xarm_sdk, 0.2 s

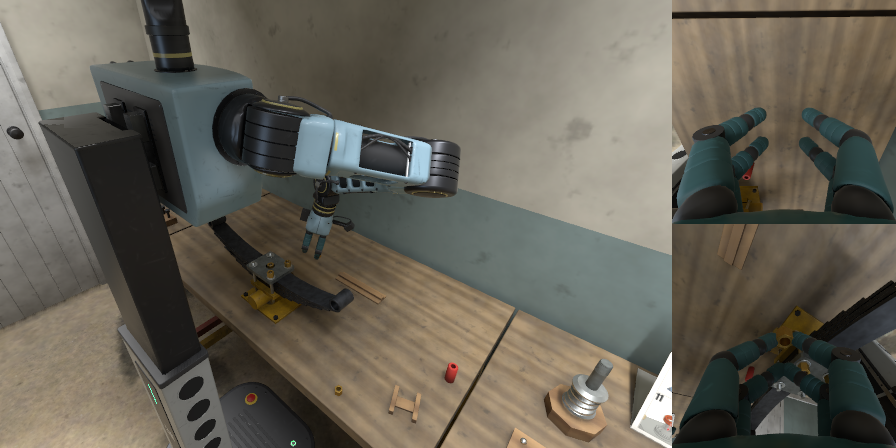R 304 -65 167, -14 19 -97, -82 -57 0, 10, tips 18 -12 130, 19 14 131, -19 5 127, -19 -5 127. L 366 428 158, 0 -1 -100, 100 -1 0, 36, tips 19 26 131, 19 -26 131, -19 -26 131, -19 25 131. Base. Camera -245 -627 740, 64 56 -52, 66 -75 2
right.set_servo_cartesian([304.1, -64.5, 167.4, 179.9, 13.8, -55.5])
right.set_gripper_position(76)
right.move_thumb(18.0, -12.3, 129.7)
right.move_index(18.6, 13.9, 130.6)
right.move_middle(-18.6, 4.6, 127.2)
right.move_ring(-18.6, -5.1, 127.2)
left.set_servo_cartesian([366.3, 428.1, 157.9, 179.9, 0.7, 89.5])
left.set_gripper_position(275)
left.move_thumb(18.6, 26.2, 131.4)
left.move_index(18.6, -26.1, 130.7)
left.move_middle(-18.6, -25.6, 130.9)
left.move_ring(-18.6, 25.4, 130.6)
base.move(0.0, 0.0, 0.0)

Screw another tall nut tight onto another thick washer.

right.set_servo_cartesian([270.9, -6.0, 181.1, 180.0, 14.4, -58.0])
right.set_gripper_position(0)
right.move_thumb(18.2, 12.3, 116.0)
right.move_index(18.6, -24.1, 103.6)
right.move_middle(-18.6, -23.1, 107.3)
right.move_ring(-18.6, 22.7, 107.4)
left.set_servo_cartesian([366.5, 428.7, 157.8, 179.7, 0.4, 89.6])
left.move_thumb(18.6, 26.1, 131.4)
left.move_index(18.6, -26.3, 130.6)
left.move_middle(-18.6, -25.7, 131.3)
left.move_ring(-18.6, 25.0, 130.3)
base.move(-0.1, 0.1, 0.0)
